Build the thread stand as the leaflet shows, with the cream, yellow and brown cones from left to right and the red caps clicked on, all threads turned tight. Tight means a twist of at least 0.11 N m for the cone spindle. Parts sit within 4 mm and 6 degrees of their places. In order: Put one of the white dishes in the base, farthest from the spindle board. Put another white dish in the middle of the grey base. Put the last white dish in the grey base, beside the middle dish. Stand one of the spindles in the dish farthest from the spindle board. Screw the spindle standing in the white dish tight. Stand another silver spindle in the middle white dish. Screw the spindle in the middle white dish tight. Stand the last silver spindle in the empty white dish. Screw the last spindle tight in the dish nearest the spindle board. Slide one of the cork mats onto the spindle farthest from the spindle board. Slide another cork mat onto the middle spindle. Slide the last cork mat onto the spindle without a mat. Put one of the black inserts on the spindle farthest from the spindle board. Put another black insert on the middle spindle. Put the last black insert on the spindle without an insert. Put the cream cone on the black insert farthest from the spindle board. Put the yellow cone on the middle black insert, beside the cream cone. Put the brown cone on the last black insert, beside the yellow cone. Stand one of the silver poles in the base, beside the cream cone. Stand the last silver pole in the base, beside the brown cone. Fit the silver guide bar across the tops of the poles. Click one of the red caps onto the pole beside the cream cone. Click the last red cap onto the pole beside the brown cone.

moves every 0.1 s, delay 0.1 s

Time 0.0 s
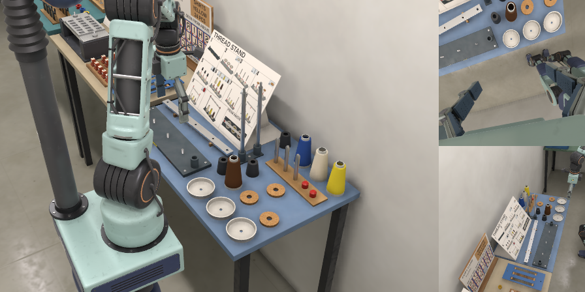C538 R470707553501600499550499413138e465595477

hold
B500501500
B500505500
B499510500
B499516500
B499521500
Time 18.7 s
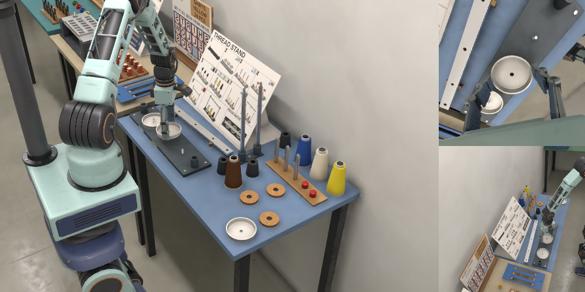C538 R457772623501600498489499401086e442632573

R499500503
hold
hold
hold
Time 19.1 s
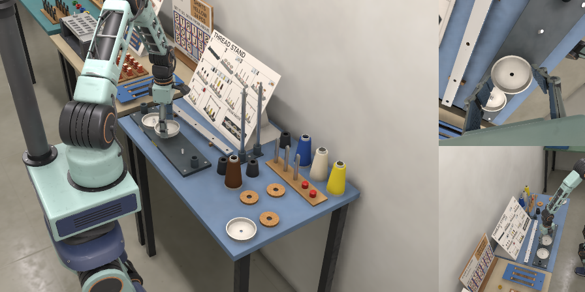C538 R456773625500600499489499401086e441633574

R500502499
R500505499
R500506500
R500506500
R500506500
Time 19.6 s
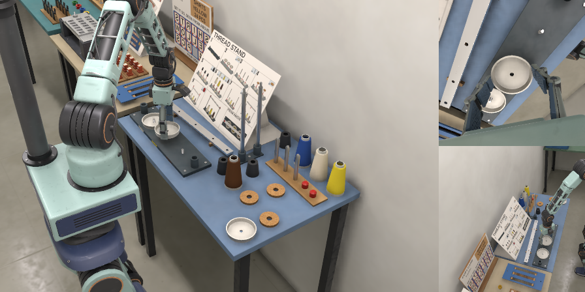C538 R456774625500600499489499401086e442634574

R500506500
R500505501
R500505501
R500506500
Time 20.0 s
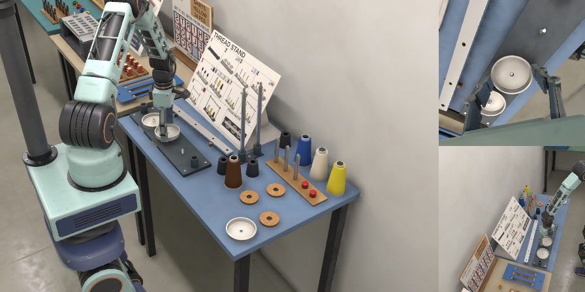C538 R456777625500600499489499401086e442636575

R500506499
R500506500
R501505500
R501504500500500500516
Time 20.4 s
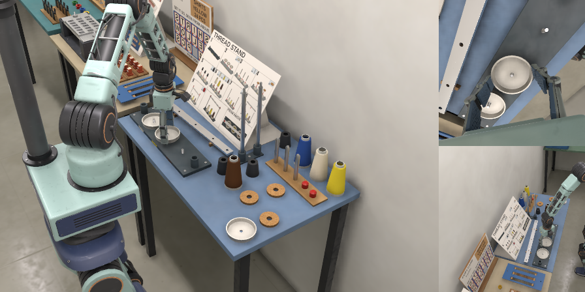C538 R456779625500600499489499401086e442638576

hold
hold
hold
hold
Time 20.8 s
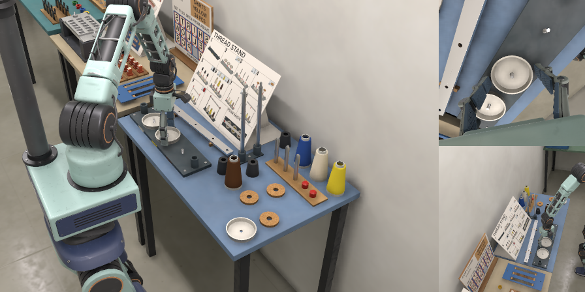C538 R456781625500600499489499401102e442639577

hold
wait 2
R500494499
R501487497500500500504
R507483487e507483488
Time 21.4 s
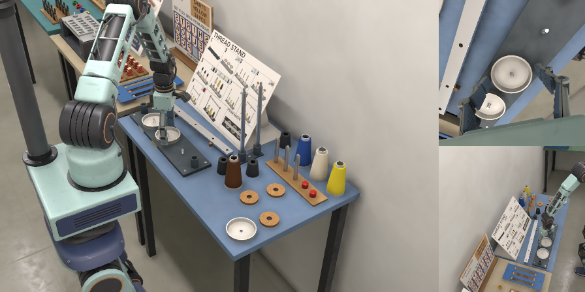C538 R456779624500600499489499401102e442638576

R514483476
R521486464
R524488457
R525492454
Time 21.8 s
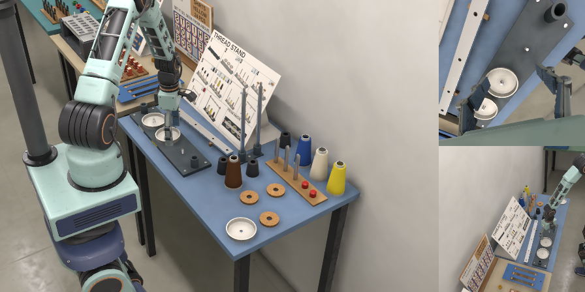C538 R463772612501600500489500401106e447629570

R526494453
R526496453
R526497453
R526498452
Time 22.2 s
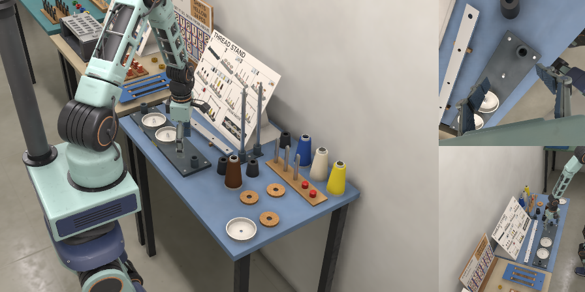C538 R474770592500600500489500401106e455621560

R526500452
R526501453
R525502453
R525502453
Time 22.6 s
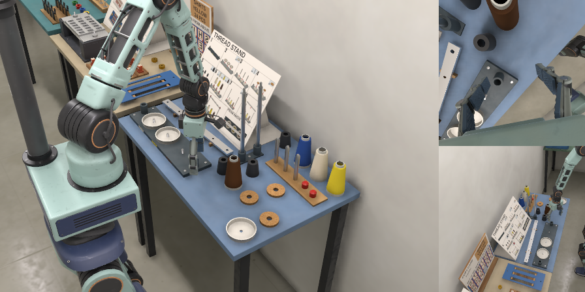C538 R486770571500600500489500401106e466618549

R526503453
R527504453
R526505452
R526506452
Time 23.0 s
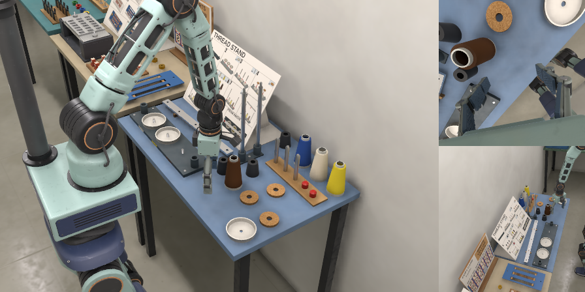C538 R497771551500600500489500401106e477617537

R526506453
R527506454
R527507455
R526507456
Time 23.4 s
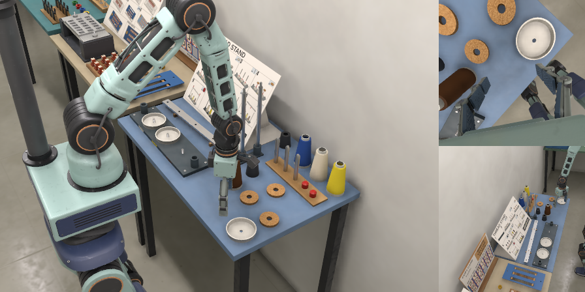C538 R509774531499600500489500401106e487619522

R524505460
R518504469
R511502481
R505500492
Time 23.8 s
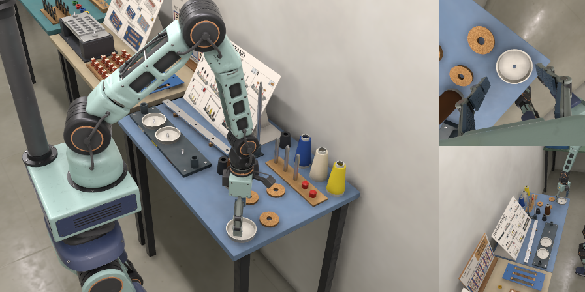C538 R518776516499600500489500401106e494622509

hold
R500500500
hold
R500501500
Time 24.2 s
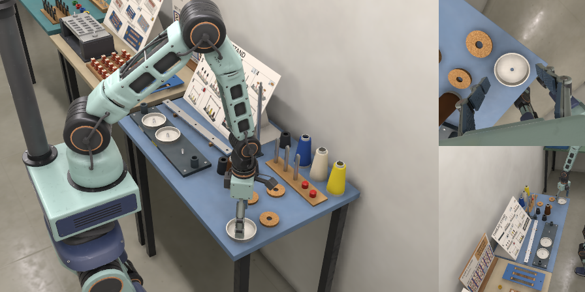C538 R519776515500600500489500401106e494622507

R500506500
R500511500
R500515500
R500516500
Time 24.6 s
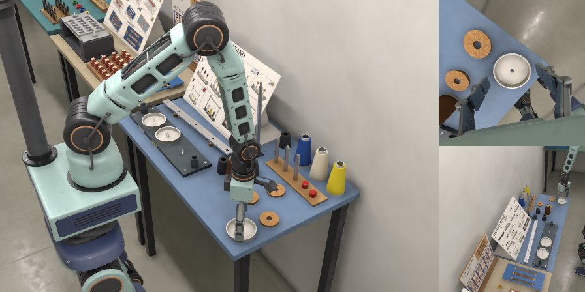C538 R519779515499600500489499401106e496624508

R500513500
R501508500
hold
hold
